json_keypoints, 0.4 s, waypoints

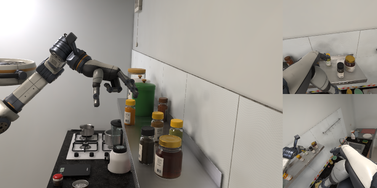R 252 23 273, 25 81 -53, 93 -35 -9, 96, tips 15 -12 123, 21 106 124, 4 106 125, -13 107 122, -28 104 102. L 541 306 176, 56 -13 -82, -51 -83 -22, 96, tips 15 12 123, 24 -106 124, 6 -106 125, -10 -40 66, -21 -40 59. Camera 1060 -275 348, -58 79 -20, 80 60 5
{"right": {"points": [222.0, -74.4, 336.8, 198.3, 42.8, 277.9, 306.5, 2.3, 268.0], "thumb": [14.9, -12.0, 123.1], "index": [21.1, 105.6, 124.2], "middle": [3.9, 106.3, 125.3], "ring": [-12.6, 106.7, 121.6], "little": [-28.1, 104.4, 102.2]}, "left": {"points": [473.7, 321.0, 274.1, 511.6, 257.5, 163.3, 570.4, 354.2, 188.7], "thumb": [15.2, 11.8, 122.8], "index": [24.1, -105.5, 124.4], "middle": [6.1, -105.8, 125.4], "ring": [-9.8, -40.4, 65.9], "little": [-21.1, -39.6, 59.4]}}

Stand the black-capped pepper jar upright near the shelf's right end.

{"done": true}
